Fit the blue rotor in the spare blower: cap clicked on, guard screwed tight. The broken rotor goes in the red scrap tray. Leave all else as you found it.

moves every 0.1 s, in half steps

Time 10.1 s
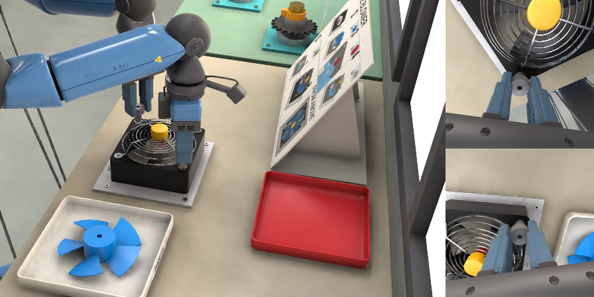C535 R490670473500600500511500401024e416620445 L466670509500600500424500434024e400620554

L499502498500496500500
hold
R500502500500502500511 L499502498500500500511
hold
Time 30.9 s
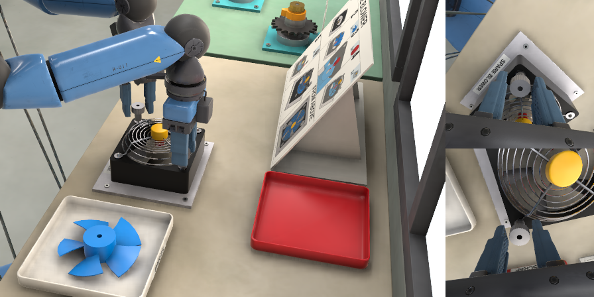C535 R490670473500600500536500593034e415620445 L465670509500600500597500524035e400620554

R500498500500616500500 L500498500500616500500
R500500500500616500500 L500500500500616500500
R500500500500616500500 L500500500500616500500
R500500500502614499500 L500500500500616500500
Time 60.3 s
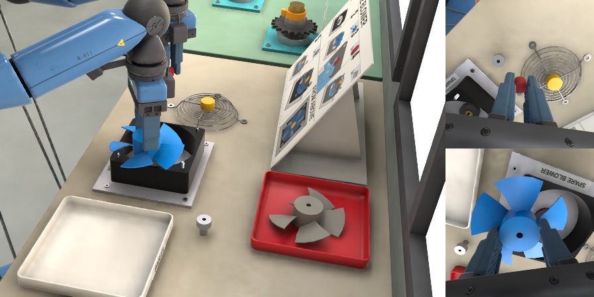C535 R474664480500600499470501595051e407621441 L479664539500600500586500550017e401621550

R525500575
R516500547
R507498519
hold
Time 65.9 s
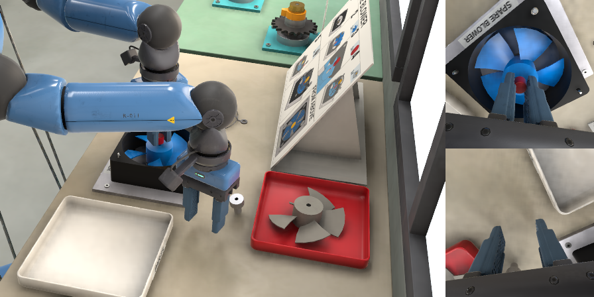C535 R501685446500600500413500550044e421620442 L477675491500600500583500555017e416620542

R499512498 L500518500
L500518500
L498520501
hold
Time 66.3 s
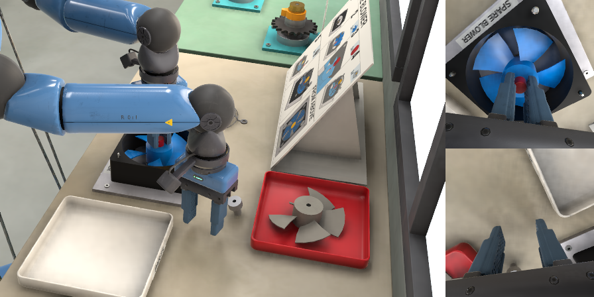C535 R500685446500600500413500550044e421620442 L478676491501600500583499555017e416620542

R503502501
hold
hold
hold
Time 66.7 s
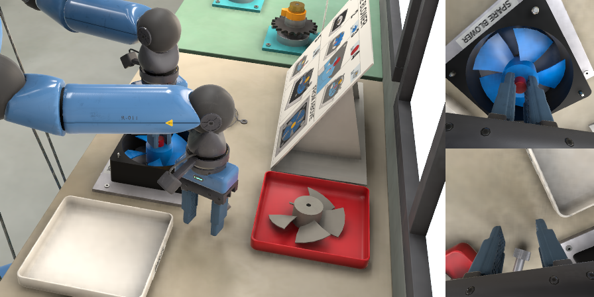C535 R500686446500600500413500550044e421620442 L478676491500600500583500555017e416620542

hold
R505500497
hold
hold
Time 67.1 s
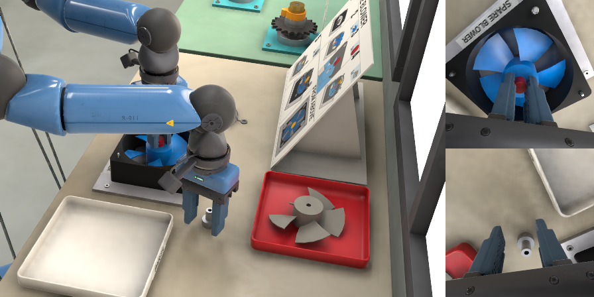C535 R501686445500600500413500550044e421620442 L478676491500600500583500555017e416620542

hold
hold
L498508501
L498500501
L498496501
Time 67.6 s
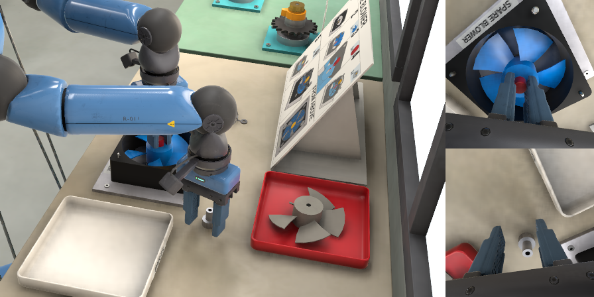C535 R501686445500600500413500550044e421620442 L478676491500600500583500555017e416621542

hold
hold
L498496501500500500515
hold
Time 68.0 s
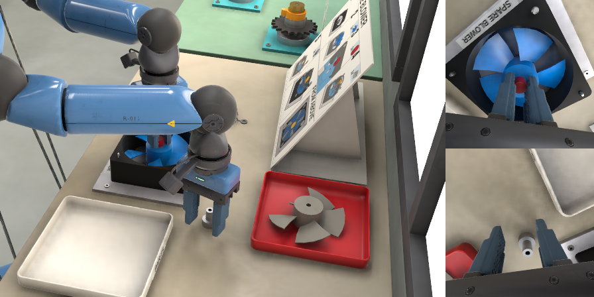C535 R501686445500600500413500550044e421620442 L478676491500600500583500555017e416620542

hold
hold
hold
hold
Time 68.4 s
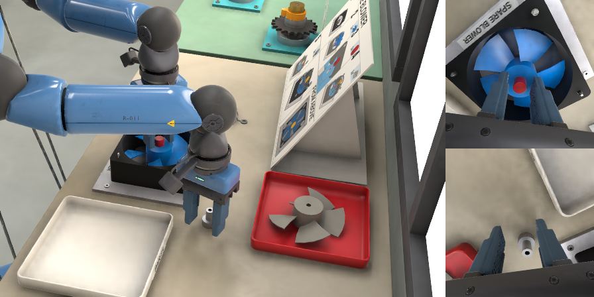C535 R501686445500600500413500550044e421620442 L477675491500600500583500555032e416620542

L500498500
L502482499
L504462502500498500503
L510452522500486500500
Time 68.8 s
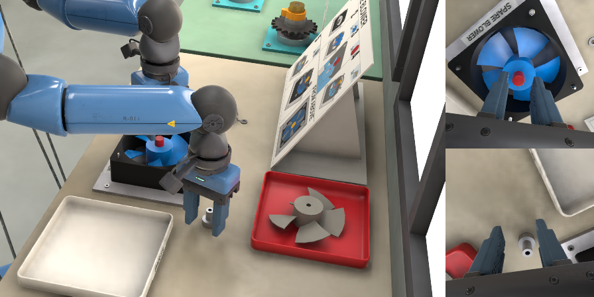C535 R501686445500600500413500550044e421620442 L478669492500600500582500557032e416620542

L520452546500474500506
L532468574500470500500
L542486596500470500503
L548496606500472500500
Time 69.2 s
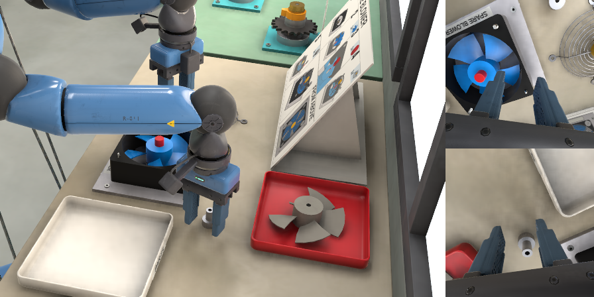C535 R501686445500600500413500550044e421620442 L486663510500600499567501574041e415621545

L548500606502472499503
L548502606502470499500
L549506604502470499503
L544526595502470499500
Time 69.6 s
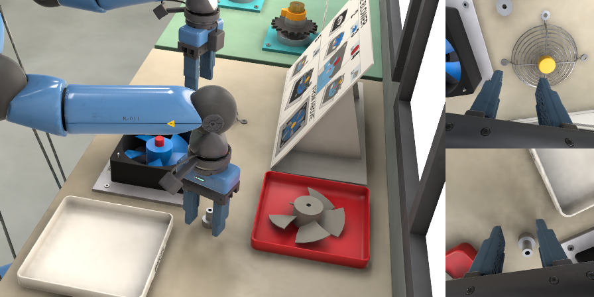C535 R501686445500600500413500550044e421620442 L496665533500600499549501587047e418620547

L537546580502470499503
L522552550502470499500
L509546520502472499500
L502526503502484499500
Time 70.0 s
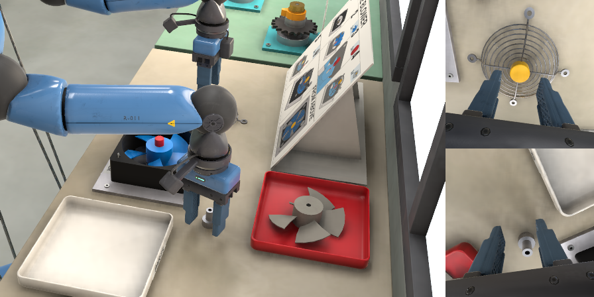C535 R501686445500600500413500550044e421620442 L500675543500600500529500596050e420620548

L500506500
hold
L500500500500500500500
R501494502
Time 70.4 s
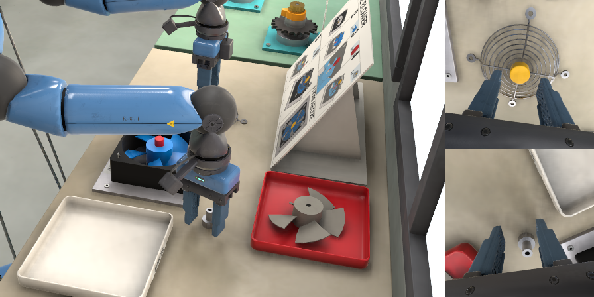C535 R501686445500600500413500550044e421620442 L500675542500600500529500596050e420620548

R501464502
R501438502495500503497
R500454507472502519500
R501480513447506536500
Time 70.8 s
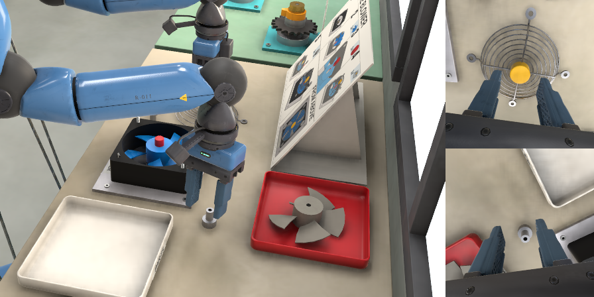C535 R501676446490598485414499551041e425619443 L500675542500600500529500596050e420620548

R504490519439508538500
R507488519442506536500
R505514516460504526500
R500558507483502510500
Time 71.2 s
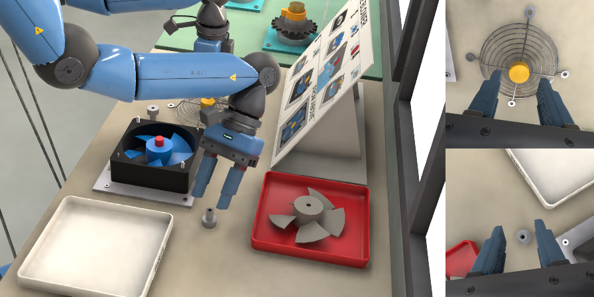C535 R502677450469583453416500555041e445612454 L500675543500600500529500596050e420620548

R496566498497500502500
R496538498
R500518500
R501514502
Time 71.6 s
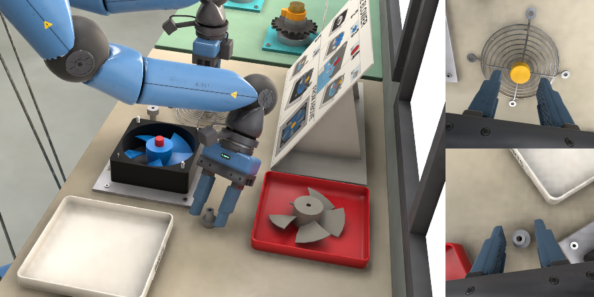C535 R502687450468582452416500555041e450610455 L500675542500600500529500596050e420620548

R501510502
hold
hold
hold
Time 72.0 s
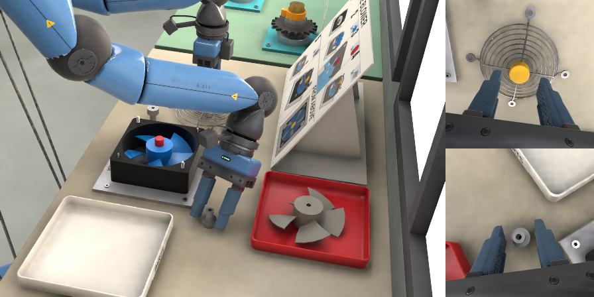C535 R502688450468582452416500555041e450609455 L500675543500600500529500596050e420620548

hold
hold
R498500501
hold
R498500501
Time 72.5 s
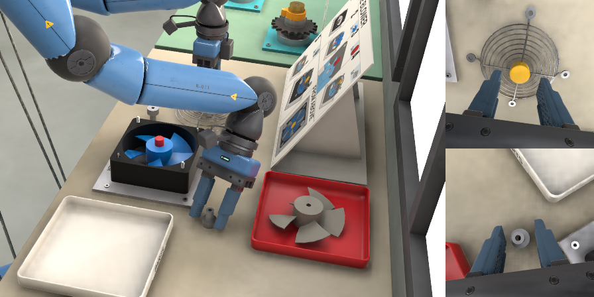C535 R502688450468582452416500555041e450609455 L500675542500600500529500596050e420620548

hold
hold
R499498498500500500495
hold
R500500500
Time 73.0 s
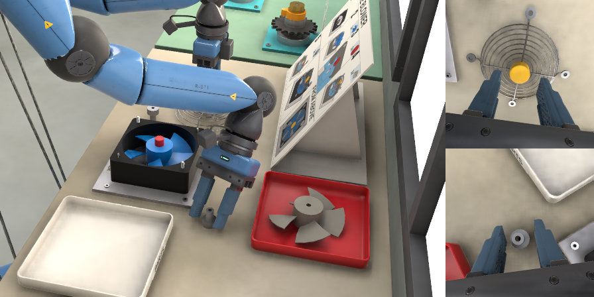C535 R502688450468582452416500555036e450610455 L500675542500600500529500596050e420620548

hold
R500500500500500500495
hold
R500500500500500500495
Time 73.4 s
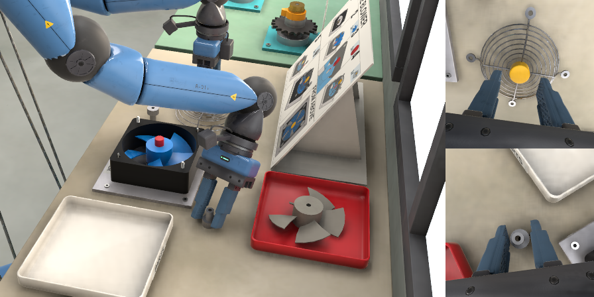C535 R502688450468582452416500555026e450609455 L500675542500600500529500596050e420620548

hold
R498498501500500500495
hold
R500500500500500500495
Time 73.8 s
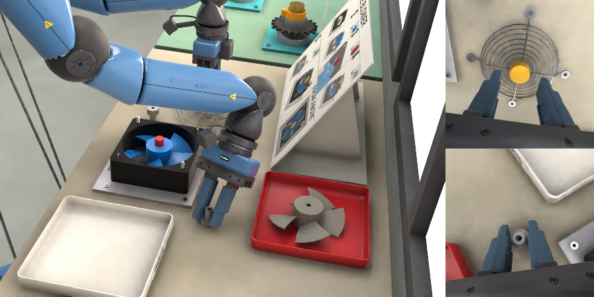C535 R501688450468582452416500555025e450610455 L500675542500600500529500596050e420620548

R500484500
R500456500
R499440498
R501438497500500500500
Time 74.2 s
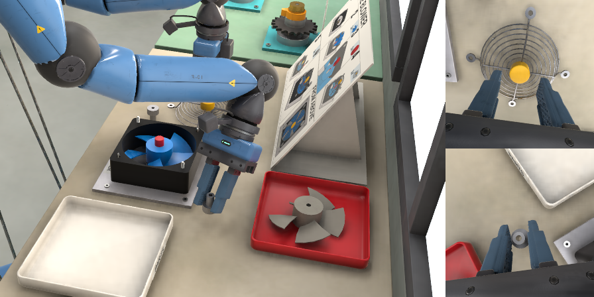C535 R502678450469582452416500555025e446611454 L500675542500600500529500596050e420620548

R502458499516500491500
R503488501540500474500
R500504500557500462500
R501504502562500459500
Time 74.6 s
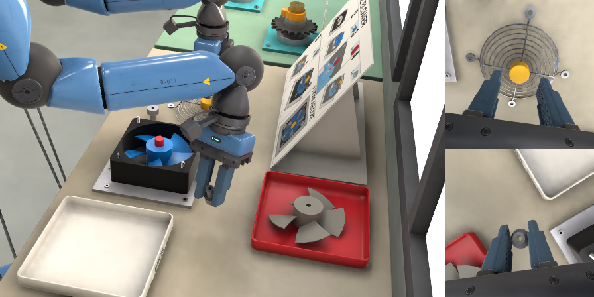C535 R502675450488598482416500555025e433617447 L500675543500600500529500596050e420620548

R502502503562500459500
R503498505563502457500
R503496505563502457500
R503494505562500459500
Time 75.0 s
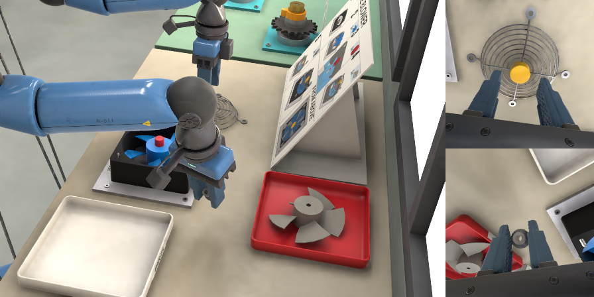C535 R503675451519593530416499555025e413621441 L500675542500600500529500596050e420620548

R502494503548500467500
R501496502522502482500
R500500500
hold
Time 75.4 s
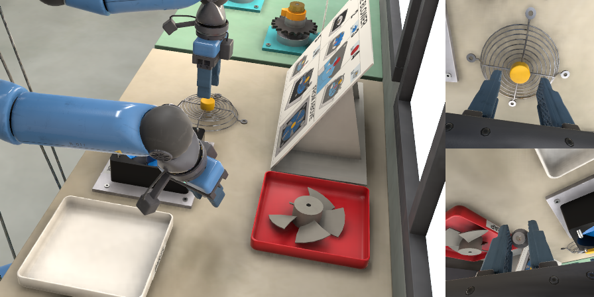C535 R503674451530584544417500555025e407621442 L500675542500600500529500596050e420620548

hold
hold
R498522501499498503490
R498544501
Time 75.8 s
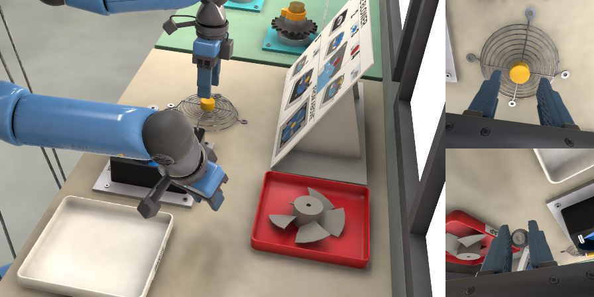C535 R503676452529585544416500555025e408621441 L500675542500600500529500596050e420620548

R500550500
R500546500
R500530500
R500514500
